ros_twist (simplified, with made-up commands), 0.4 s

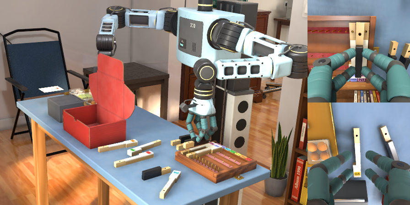R 440 -131 85, 0 0 -100, -19 98 0, 22, tips 19 -19 131, 19 19 131, -19 19 131, -19 -19 131. L 296 418 81, 0 0 -100, 19 -98 0, 7, tips 19 12 130, 19 -11 130, -19 -12 130, -19 11 131. Base. Camera 975 1488 595, -41 -86 -31, -91 42 3

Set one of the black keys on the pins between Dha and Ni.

right_twist: {linear: {x: 0.001, y: 0.000, z: -0.001}, angular: {x: 0.00, y: 0.00, z: 0.00}}
right_gripper: {position: 0.022}
right_thumb: {thumb_x: 0.000, thumb_y: 0.000, thumb_z: 0.000}
right_index: {index_x: 0.000, index_y: 0.000, index_z: 0.000}
right_middle: {middle_x: 0.000, middle_y: 0.000, middle_z: 0.000}
right_ring: {ring_x: 0.000, ring_y: 0.000, ring_z: 0.000}
left_twist: {linear: {x: 0.001, y: -0.001, z: -0.001}, angular: {x: 0.00, y: 0.00, z: 0.00}}
left_gripper: {position: 0.000}
left_thumb: {thumb_x: 0.000, thumb_y: 0.000, thumb_z: 0.000}
left_index: {index_x: 0.000, index_y: 0.000, index_z: 0.000}
left_middle: {middle_x: 0.000, middle_y: 0.000, middle_z: 0.000}
left_ring: {ring_x: 0.000, ring_y: 0.000, ring_z: 0.000}
cmd_vel: {linear: {x: 0.000, y: 0.000}, angular: {z: 0.000}}
